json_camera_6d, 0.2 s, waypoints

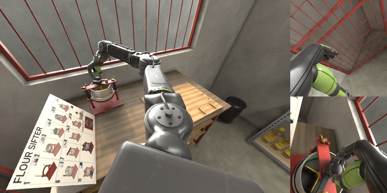R -321 -125 717, 0 75 67, -99 -7 8, 20, tips 14 28 124, 24 63 125, 6 63 125, -10 40 60, -21 39 55. L -441 369 -74, -1 74 67, 99 10 -9, 96, tips 15 12 123, 21 -106 124, 4 -106 125, -13 -107 122, -28 -104 102. Base. Head -72 42. Camera 640, 0 -74 -67
{"right": {"position": [-0.321, -0.125, 0.717], "rotation": [-0.111, 0.662, -0.741, -0.994, -0.072, 0.084], "gripper": 0.020, "thumb": [0.014, 0.028, 0.124], "index": [0.024, 0.063, 0.125], "middle": [0.006, 0.063, 0.125], "ring": [-0.010, 0.040, 0.060], "little": [-0.021, 0.039, 0.055]}, "left": {"position": [-0.441, 0.369, -0.074], "rotation": [0.138, -0.665, 0.734, 0.990, 0.101, -0.094], "gripper": 0.096, "thumb": [0.015, 0.012, 0.123], "index": [0.021, -0.106, 0.124], "middle": [0.004, -0.106, 0.125], "ring": [-0.013, -0.107, 0.122], "little": [-0.028, -0.104, 0.102]}, "base": [0.000, 0.000, 0.000], "head": [-1.257, 0.732]}

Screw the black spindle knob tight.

{"right": {"position": [-0.319, -0.124, 0.717], "rotation": [-0.711, 0.465, -0.526, -0.703, -0.472, 0.532], "gripper": 0.005, "thumb": [0.017, 0.046, 0.119], "index": [0.023, 0.055, 0.123], "middle": [0.006, 0.055, 0.122], "ring": [-0.010, 0.040, 0.058], "little": [-0.021, 0.041, 0.053]}, "left": {"position": [-0.441, 0.369, -0.075], "rotation": [0.138, -0.667, 0.732, 0.990, 0.102, -0.094], "gripper": 0.096, "thumb": [0.015, 0.012, 0.123], "index": [0.021, -0.106, 0.124], "middle": [0.004, -0.106, 0.125], "ring": [-0.013, -0.107, 0.122], "little": [-0.028, -0.104, 0.102]}, "base": [0.000, 0.000, 0.001], "head": [-1.254, 0.732]}
